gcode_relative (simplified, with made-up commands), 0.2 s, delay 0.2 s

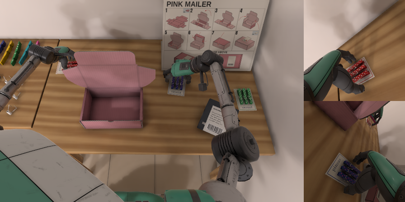R 642 -254 21, 21 -2 -98, 17 99 2, 78, tips 15 0 125, 23 92 125, 6 93 125, -10 40 66, -22 39 60. L 726 247 25, 1 0 -100, -100 -3 -1, 76, tips 15 -2 124, 24 -92 125, 6 -93 125, -10 -40 66, -21 -39 60. Base. Camera 110 -143 781, 49 0 -87, 0 -100 0

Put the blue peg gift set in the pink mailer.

T1 G91 G1 X0.0 Y0.0 Z0.0 A0.0 B0.0 C0.0 S65.2
T1 M100 (thumb) 0.0 2.1 0.0
T1 M100 (index) 0.1 -1.5 -0.1
T1 M100 (middle) 0.0 -3.3 0.0
T2 G91 G1 X0.0 Y0.0 Z0.0 A0.0 B0.0 C0.0 S59.4
T2 M100 (thumb) 0.0 -3.7 0.0
T2 M100 (index) 0.0 4.1 0.0
T2 M100 (middle) 0.0 3.5 0.0
